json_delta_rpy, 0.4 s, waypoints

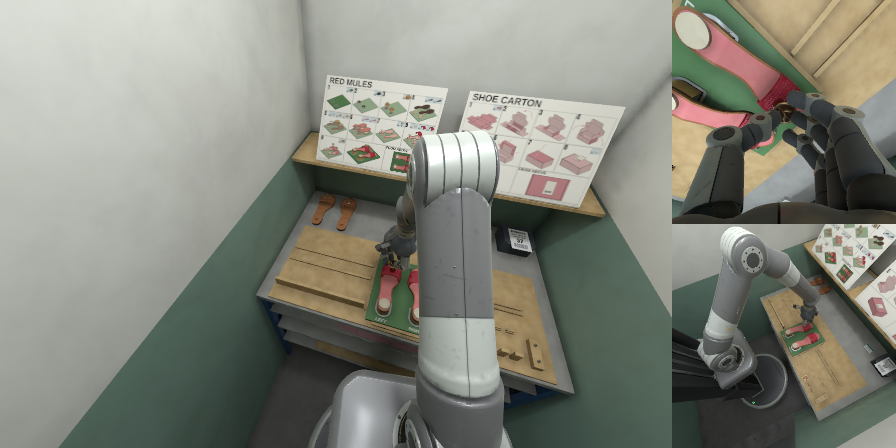R 590 33 923, 5 2 -100, 87 50 5, 13, tips 0 -16 175, 30 12 177, 0 20 179, -30 9 177. Base. Camera 18 168 1712, 67 10 -73, 15 -99 0

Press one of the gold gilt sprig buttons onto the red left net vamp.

{"arm": {"position": {"x": -3.5, "y": -4.0, "z": -9.2}, "rotation": {"roll": -0.1, "pitch": 0.4, "yaw": 0.9}, "grip": 0.00, "thumb": {"thumb_x": 0.0, "thumb_y": 5.3, "thumb_z": -2.6}, "index": {"index_x": 0.0, "index_y": -0.1, "index_z": 0.0}, "middle": {"middle_x": 0.0, "middle_y": -7.4, "middle_z": -2.5}, "ring": {"ring_x": 0.0, "ring_y": 0.4, "ring_z": -0.5}}}
